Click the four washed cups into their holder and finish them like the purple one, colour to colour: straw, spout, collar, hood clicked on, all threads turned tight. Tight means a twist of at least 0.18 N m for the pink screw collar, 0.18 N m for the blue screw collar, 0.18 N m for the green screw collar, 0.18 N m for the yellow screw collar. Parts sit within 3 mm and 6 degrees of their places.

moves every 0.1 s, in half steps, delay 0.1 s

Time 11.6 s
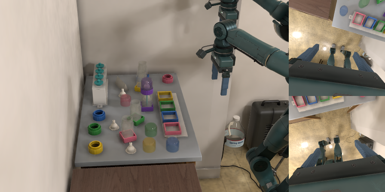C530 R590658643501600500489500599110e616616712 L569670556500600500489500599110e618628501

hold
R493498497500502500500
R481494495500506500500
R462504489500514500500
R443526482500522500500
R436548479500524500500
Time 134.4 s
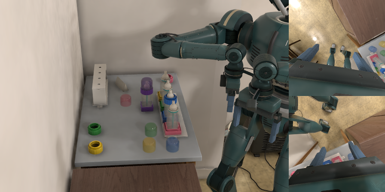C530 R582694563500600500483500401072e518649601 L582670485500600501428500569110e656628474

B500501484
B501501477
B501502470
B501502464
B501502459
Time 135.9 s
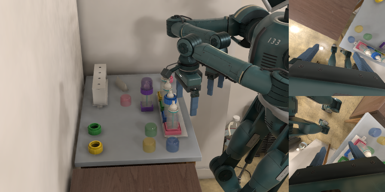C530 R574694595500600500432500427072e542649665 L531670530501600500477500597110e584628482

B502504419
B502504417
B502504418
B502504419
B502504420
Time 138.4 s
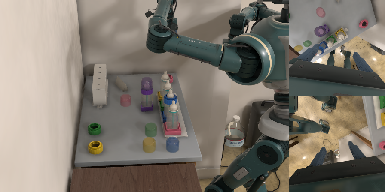C530 R602694644500600500401500516072e639649709 L524670644501600500569500573110e514628570

E513500
E537500
E569500
E601500
E626500
E643500
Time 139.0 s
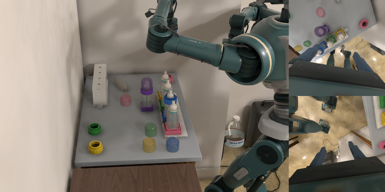C530 R602694644500600500401500516072e639649709 L524670644501600500569500573110e514628570

E650500
E647500
E633500
E610500
E578500
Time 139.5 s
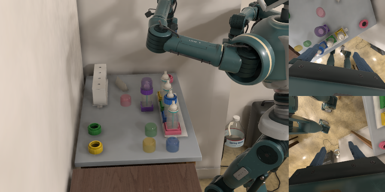C530 R602694644500600500401500516072e639649709 L524670644501600500569500573110e514628570

hold
hold
hold
hold
hold
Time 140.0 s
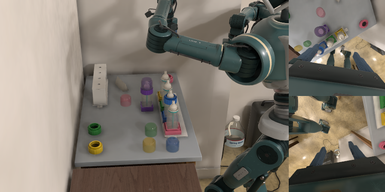C530 R602694644500600500401500516072e639649709 L524670644501600500569500573110e514628570

hold
hold
L490498486500494500462
L476498468500488500500
L456514444500480500500
L440536426500472500500
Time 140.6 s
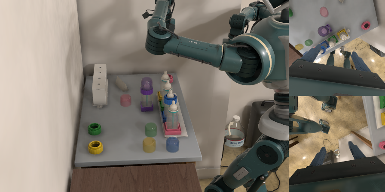C530 R602694644500600500401500516072e639649709 L518671637500600500562500579089e512629563

L433548416500468500500
L431552410500466500500
L431550410500468500500
L429552411500466500500
L429552411500466500500e514516423
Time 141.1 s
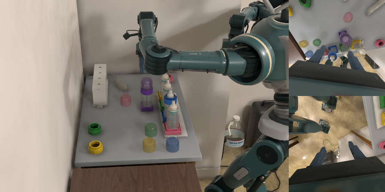C530 R602694644500600500401500516072e639649709 L499685612501600500534499594072e512638538

L429550411500468500500
L429550411500466500500
L429552411498466501500
L431550410498468501500
L429550411500466500500
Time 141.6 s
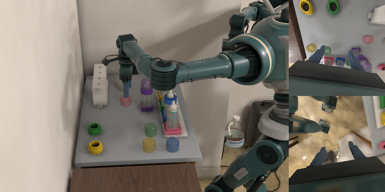C530 R602694644500600500401500516072e639649709 L482698590501600500506500600072e516641524

L430550413500466500500
L431552410501468502500
L432552412501468502500
L432554412498466501500
L437564423498468501500
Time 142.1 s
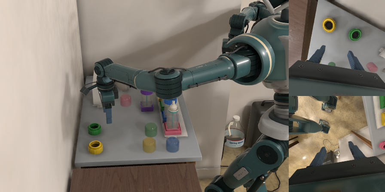C530 R602694644500600500401500516072e639649709 L462712565501600501474500597072e519645517

L447574437500472500500
L467570460500480500500e492516523
L484556482501490502500
L495530497501496502500
hold
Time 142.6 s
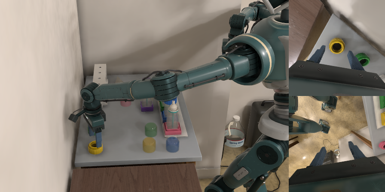C530 R602694644500600500401500516072e639649709 L453730552500600500455500590072e517650522

hold
hold
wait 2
L498514499
L495530497
L495538497
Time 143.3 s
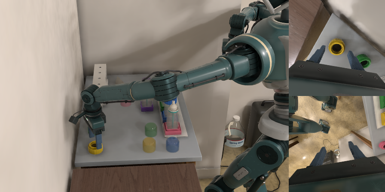C530 R602694644500600500401500516072e639649709 L452732552500600501456500590072e517651523

L498538499
L500524500
hold
hold
hold
L500500500500500500481
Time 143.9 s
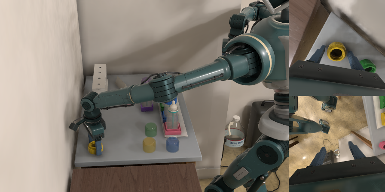C530 R602694644500600500401500516072e639649709 L452738552500600500456500590072e516654526

hold
hold
hold
hold
hold
L503490503500496500496
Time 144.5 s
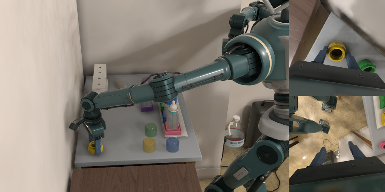C530 R602694644500600500401500516072e639649709 L452738552500600500456500590056e516654526

L506472506500490500500
L520458525500472500500
L541450552500444500500
L556448575500426500500
L563448583499416498500
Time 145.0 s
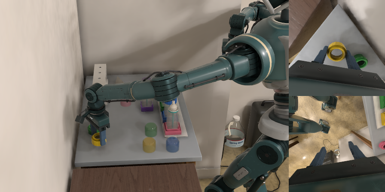C530 R602694644500600500401500516072e639649709 L457730558500600500436500576056e518650521

L566450587499412498500
L567450588500412500500
L568448592502408499500e491482517
L568448594502406499500
L570448592499408498500
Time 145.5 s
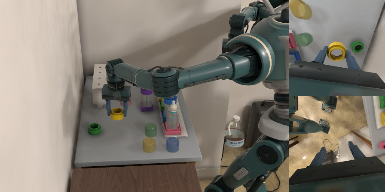C530 R602694644500600500401500516072e639649709 L475715583500600500400500504056e517645522

L572448593499406498500
L570446594502406499500
L570448594502406499500e484482563
L570448594500406500500e485476574
L570448594500406500500e488474579
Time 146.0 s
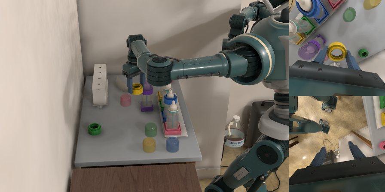C530 R602694644500600500401500516072e639648709 L494700609500600500433500426056e512641535

L570448592502406499500
L570450594502406499500
L573460597501404498500
L574478599502404499500
L567504588500410500500
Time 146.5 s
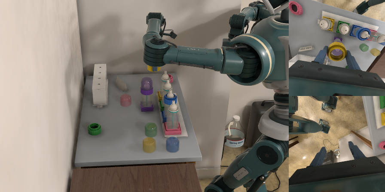C530 R602694644500600500401500516072e639649709 L514687635500600500516500401056e511635560

L550540568500426500500
L532564545502444499500
L515566521502466499500
L504562505502482499500
L500558500502492499500e498522501
